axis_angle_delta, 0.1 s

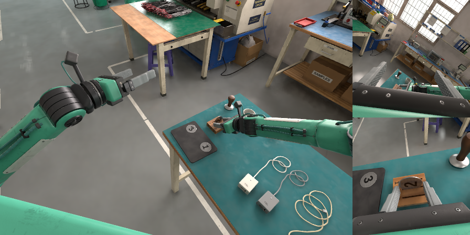R 766 -74 41, 53 55 -65, 71 -70 0, 52. L 537 216 447, 85 -53 -7, -46 -80 39, 110. Camera 132 18 752, 65 14 -75, 21 -98 0

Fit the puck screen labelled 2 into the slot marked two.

right position: 0.1 0.0 0.1; rotation: -0.74 0.67 0.00 4.4; gripper: 5.1
left position: 0.0 0.0 0.0
